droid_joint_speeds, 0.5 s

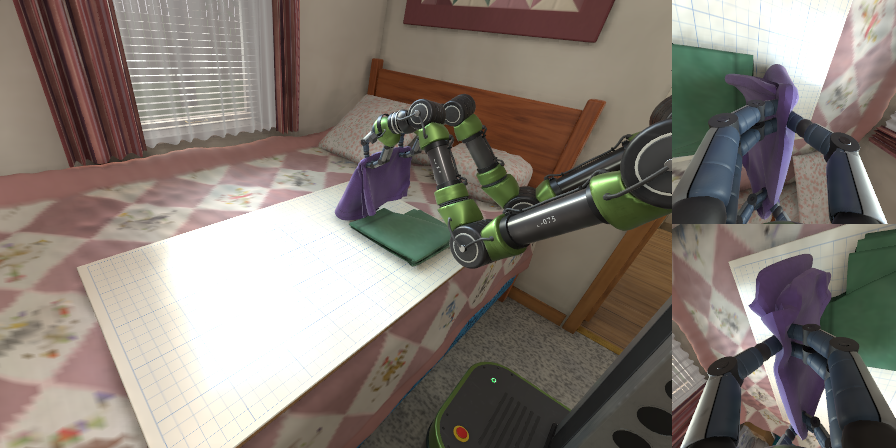R joints -16 32 106 -19 -76 -163, 710 -96 259, 42 0 -91, -90 11 -41, 0, tips 0 -7 141, 12 8 144, -12 8 144. L joints -17 33 104 -17 -74 -165, 716 79 260, 42 -1 -91, 91 5 42, 0, tips 0 6 141, 12 -9 145, -12 -9 144. Torso joints 472. Base. Camera 144 853 614, 56 -64 -53, -71 -70 9

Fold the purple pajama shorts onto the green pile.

[-0.01, -0.08, 0.01, -0.03, 0.10, 0.03, 1.00, 0.000, 0.000, 0.000, 0.000, 0.000, 0.000, 0.000, 0.000, 0.000, 0.00, -0.08, 0.02, -0.02, 0.10, 0.03, 1.00, 0.000, 0.000, 0.000, 0.000, 0.000, 0.000, 0.000, 0.000, 0.000, 0.000, 0.000, 0.000, 0.000]
